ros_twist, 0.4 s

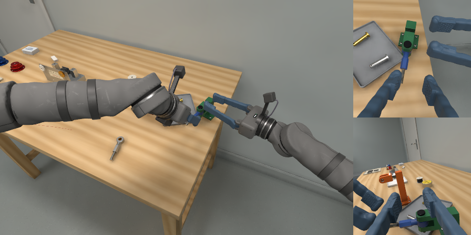R 621 -183 942, 73 69 -3, 69 -73 0, 36. L 584 -100 921, 45 -46 -76, -71 -70 0, 36. Camera 136 -12 1384, 70 -8 -71, -11 -99 0

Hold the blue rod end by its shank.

right_twist: {linear: {x: 0.083, y: 0.059, z: -0.045}, angular: {x: 0.00, y: 0.00, z: 0.04}}
right_gripper: {position: 0.022}
left_twist: {linear: {x: 0.065, y: -0.020, z: -0.069}, angular: {x: 0.00, y: 0.00, z: 0.02}}
left_gripper: {position: 0.030}
